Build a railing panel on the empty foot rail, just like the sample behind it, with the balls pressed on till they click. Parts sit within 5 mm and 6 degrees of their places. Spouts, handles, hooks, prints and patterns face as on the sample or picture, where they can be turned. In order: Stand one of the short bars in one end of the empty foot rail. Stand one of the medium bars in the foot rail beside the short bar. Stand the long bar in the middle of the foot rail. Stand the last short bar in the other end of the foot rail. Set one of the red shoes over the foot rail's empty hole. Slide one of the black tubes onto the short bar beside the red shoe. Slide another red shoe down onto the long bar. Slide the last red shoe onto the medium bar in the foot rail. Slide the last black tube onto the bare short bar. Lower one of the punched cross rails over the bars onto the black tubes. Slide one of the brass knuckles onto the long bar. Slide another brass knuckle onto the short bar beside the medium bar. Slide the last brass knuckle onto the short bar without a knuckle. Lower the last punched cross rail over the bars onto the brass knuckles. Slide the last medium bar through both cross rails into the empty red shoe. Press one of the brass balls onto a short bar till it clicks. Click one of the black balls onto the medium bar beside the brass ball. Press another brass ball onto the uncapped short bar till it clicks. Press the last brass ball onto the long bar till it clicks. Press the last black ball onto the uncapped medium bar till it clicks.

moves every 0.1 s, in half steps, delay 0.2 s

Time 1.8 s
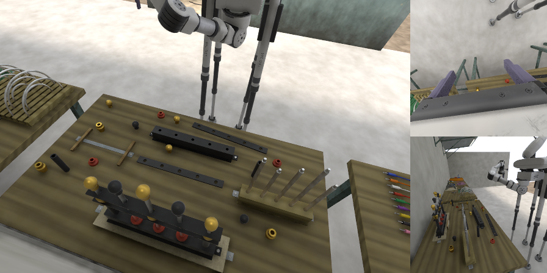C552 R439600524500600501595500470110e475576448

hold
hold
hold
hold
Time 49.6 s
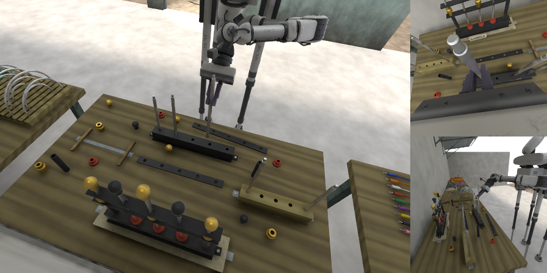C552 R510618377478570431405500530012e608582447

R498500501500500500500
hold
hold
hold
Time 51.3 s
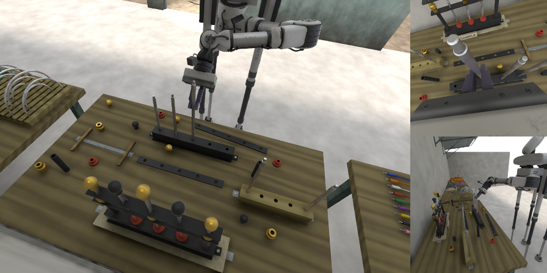C552 R497626378478570432405500530012e598582436

R500502500
hold
hold
R500506500
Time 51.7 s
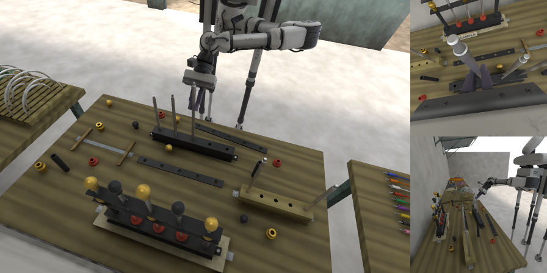C552 R497627378478570432405500530012e598583436

R500516500
R501530502
R501540502
R499536503
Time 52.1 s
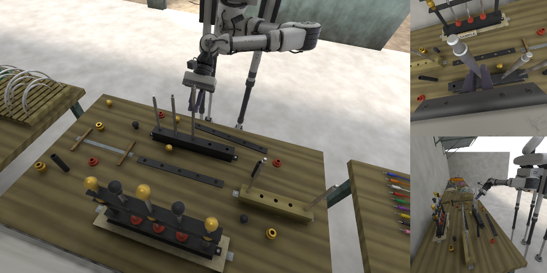C552 R497630378478570432405500530012e598585435

R498522501
R501510502
hold
hold
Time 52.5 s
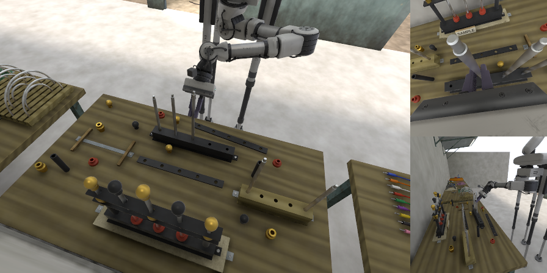C552 R497636378478570432405500530012e598588434

hold
R500500500
R500502500
hold
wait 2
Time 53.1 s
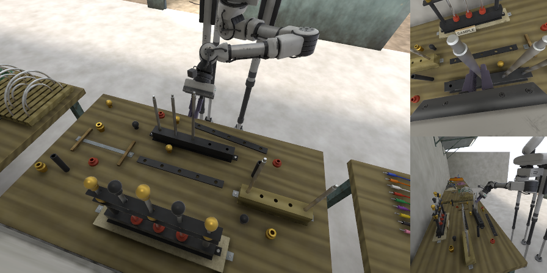C552 R497636378478570432405499530012e598588434

R500500500500500500521
hold
hold
hold
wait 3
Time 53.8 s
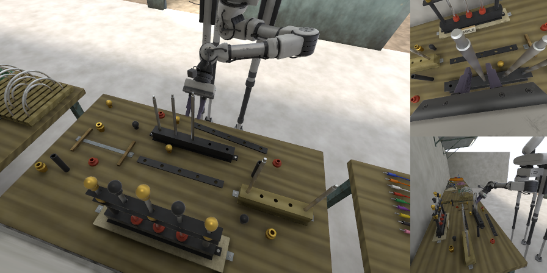C552 R497636378478570432405499530033e598588434

hold
hold
hold
hold
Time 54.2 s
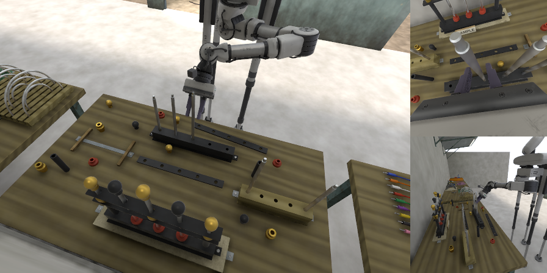C552 R497636378478570432405500530033e598588434

R503498512
R508494526
R516488540e516486520
R522486546e525484529
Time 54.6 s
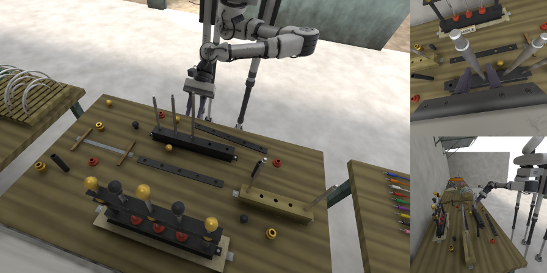C552 R498636382478570432405500530033e600588435

R534488532e533492538
R549494508e543498548
R567496478503502501500
R583498458
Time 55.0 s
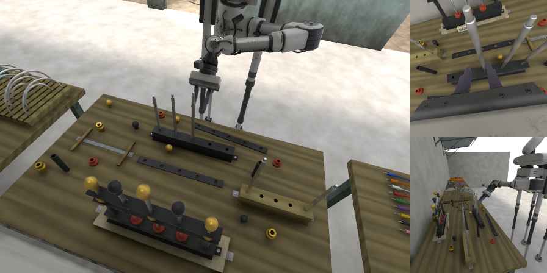C552 R507634386478570432405500530033e606586443

R591498445502500499500
R591500442
R589500439
R588500437
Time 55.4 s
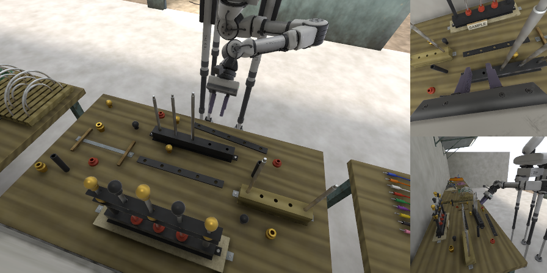C552 R523633376478571433405500530033e616588457

R588500437e517504535
R588502437
R587500436
R587500436
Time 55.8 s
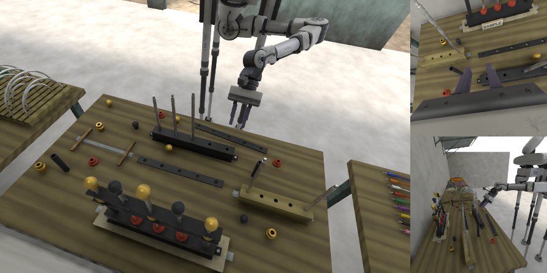C552 R542633363478571433405500530033e620590464

R588500434500498500500
R587500436
R587500436498498501500
R587500436
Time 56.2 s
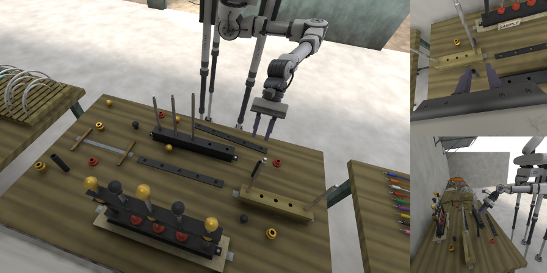C552 R560633349479571433405499530033e621593465

R587500436
R586500434499498498500
R585502432
R583504431
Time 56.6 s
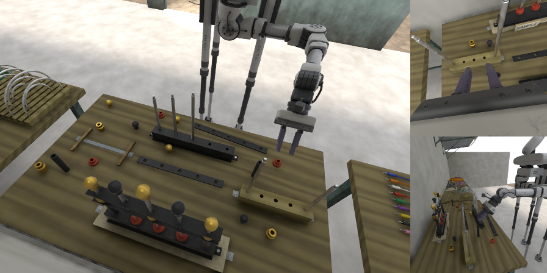C552 R578633336479570432404499529033e620597461

R581508430500502500500
R575508432
R560514439
R541516450499500498500
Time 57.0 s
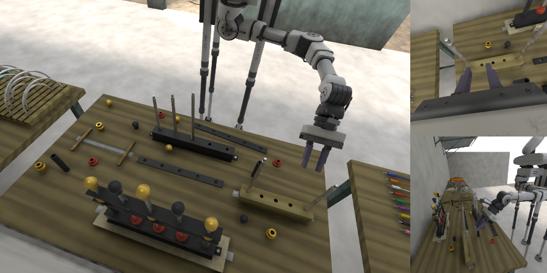C552 R595634321478570432405499530033e614602451

R522514468
R508510483
R503504493
hold
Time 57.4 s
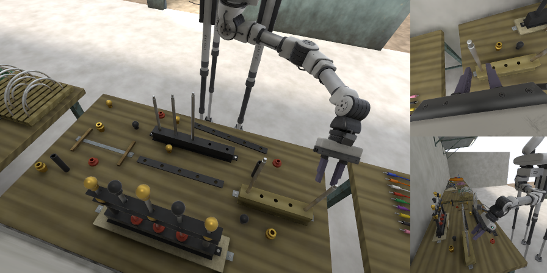C552 R601637314478570432405499530033e609605443

hold
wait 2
R499506496
R497516488
R493532478500502500500
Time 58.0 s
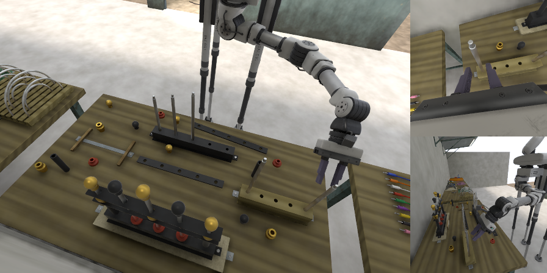C552 R601638313479570432405500530033e608605443

R490542471
R487548467
R489546466
R493536476
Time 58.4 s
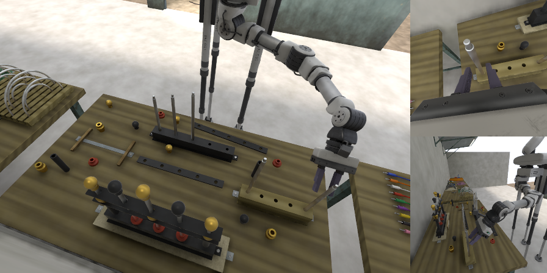C552 R599647307478570432405499531033e603609437

R494522485
R498510494
hold
hold
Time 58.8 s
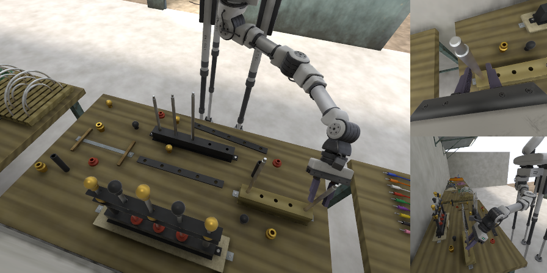C552 R598651304478570432405499530033e599612433

R500500500500500500467
hold
hold
hold
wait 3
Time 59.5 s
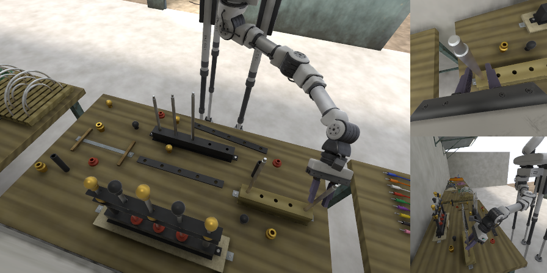C552 R598651304478570432405499530016e599612433

hold
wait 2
R500490500
R500480500
R500460500
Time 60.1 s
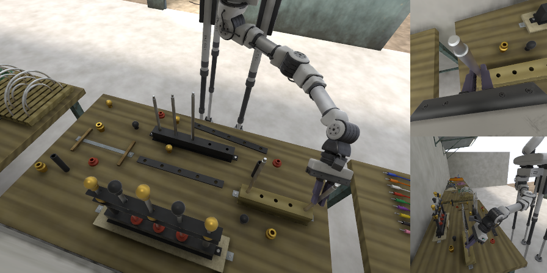C552 R598650304478570432405500530012e599611433

R500446500
R502440499
R500448500
R500464500
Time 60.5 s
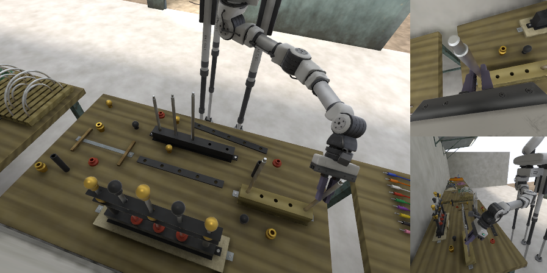C552 R598641304478570432405499530012e599607433

R500480500
hold
hold
hold
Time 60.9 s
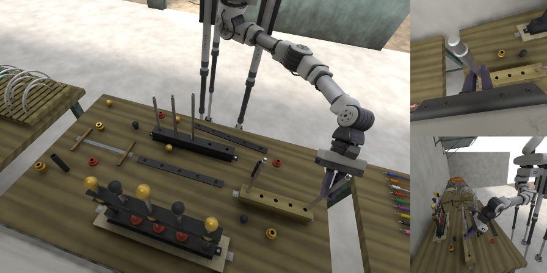C552 R598636304478570432405499531012e599604433

R499494513
R495490528
R482486556498502501500
R466488577497502502500
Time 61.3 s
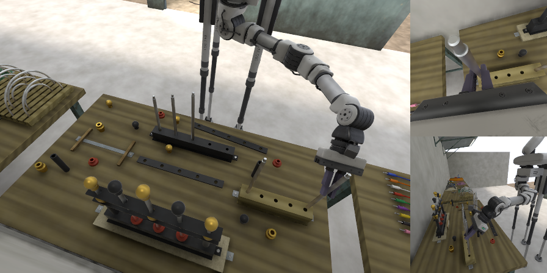C552 R597635308478570432405500530012e602604436

R453492590
R442494596498498501500
R435492596
R431492594501498502500
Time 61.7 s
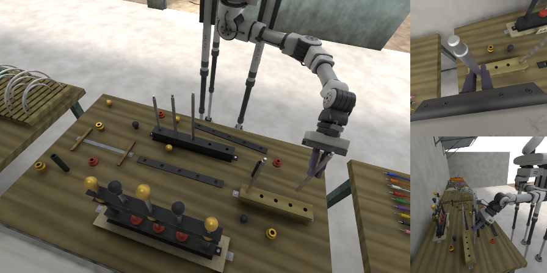C552 R587633326478568430405500530012e616601453

R429492590
R425492588503498501500
R421492586503500501500
R418494583503504501500
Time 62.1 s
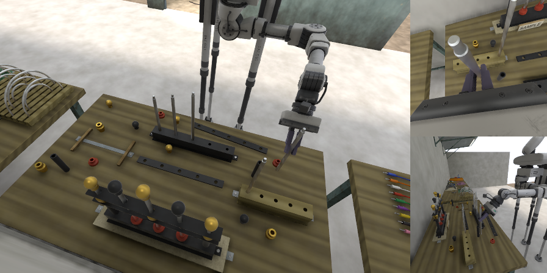C552 R574632343479569431404500529012e622595466

R415494578
R413494572502504499500
R420500557
R435506540500500500500
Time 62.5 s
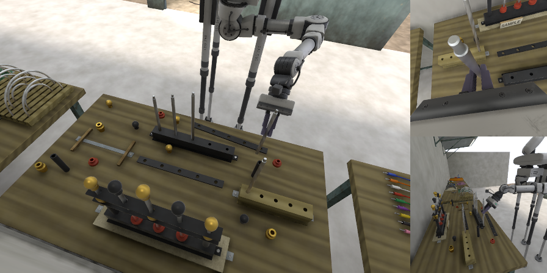C552 R554631361478570432405500531012e623590472

R459508521
R480508509
R494504502
hold
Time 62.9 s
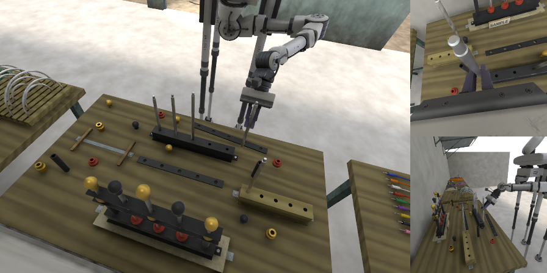C552 R547633365478570432405500531012e622590470

R500498500
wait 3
R493502500
R482504502
R465506505498500501500
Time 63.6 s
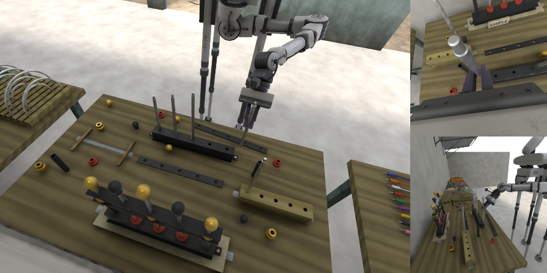C552 R546633365478570432405500531012e622590469

R451508507
R448516506
R457522505500498500500e487506467
R473522504
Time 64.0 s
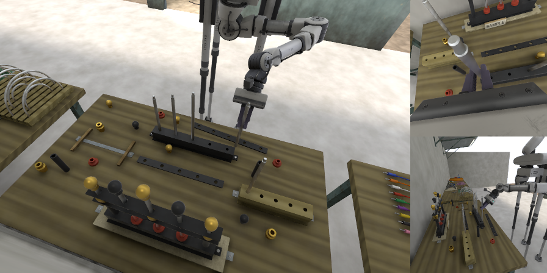C552 R537636366478570432405499531012e620592463

R489520502
R498516501
R500512500
R500510500
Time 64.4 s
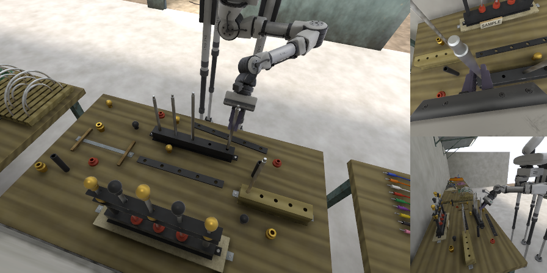C552 R534640366478570432405499530012e619594460

R501508502
R501504502
hold
hold
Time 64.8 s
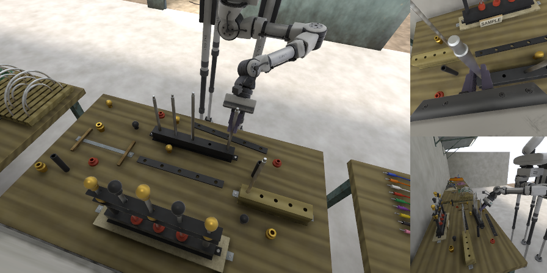C552 R534642366478569431405499530012e619595460

R500508500
R498518501
R498532501
R498542501
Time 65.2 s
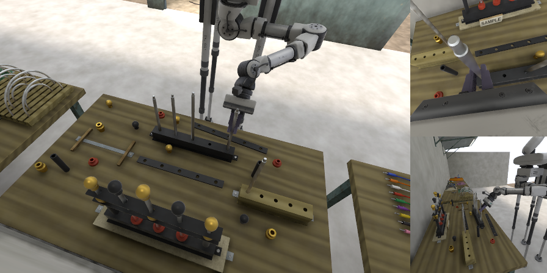C552 R534644366478570432405499530012e619596460

R500538500
R501526502
R501510502
hold
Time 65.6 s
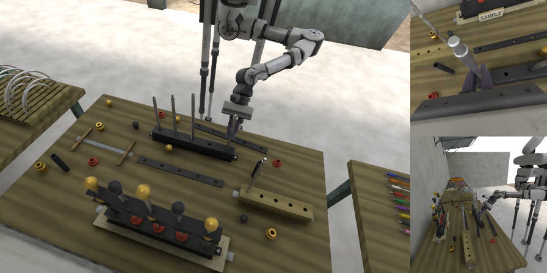C552 R534652366478570432405499530012e619602459

hold
hold
R500502500502500499521
hold
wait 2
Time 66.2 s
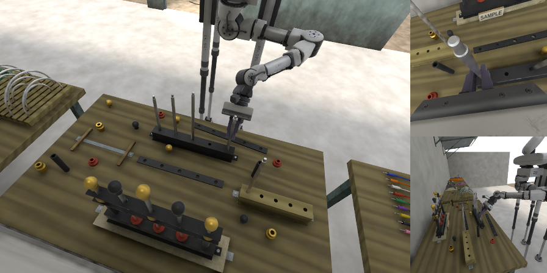C552 R534652366478569431405500530012e619602459

hold
hold
hold
hold
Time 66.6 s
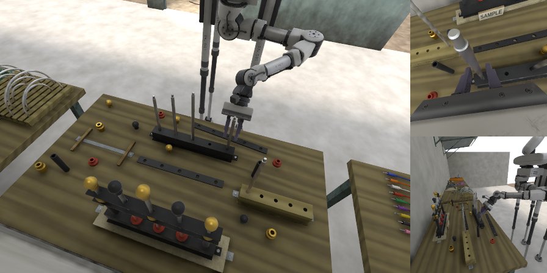C552 R534652366478570432405500530033e619602459

hold
hold
hold
hold
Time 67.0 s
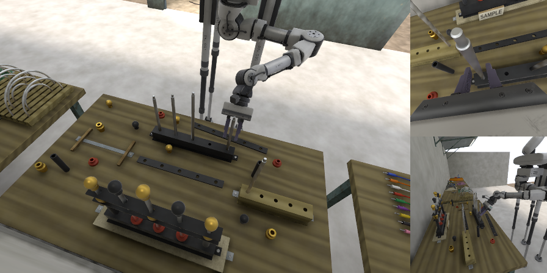C552 R534652366479570432405500530033e619602459

hold
R503496512e504490509
R508494526500500500522
R514490541
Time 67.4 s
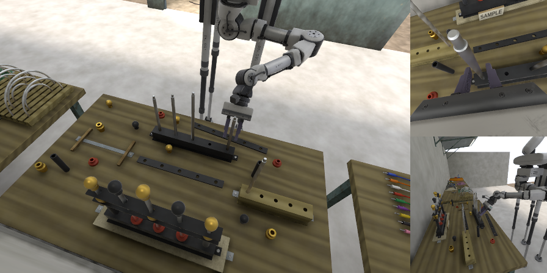C552 R534652366479570432405500530033e619601460

R520490547
R533498533
R548508513
R570520493e518494555
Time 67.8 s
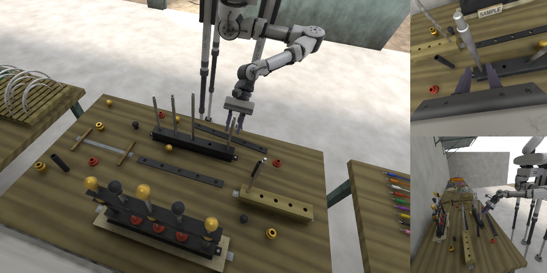C552 R537650375479570432405500530039e623600469

R590528482e518492558
R601532477e512492553
R602532476e511490544
R602532479e507486539
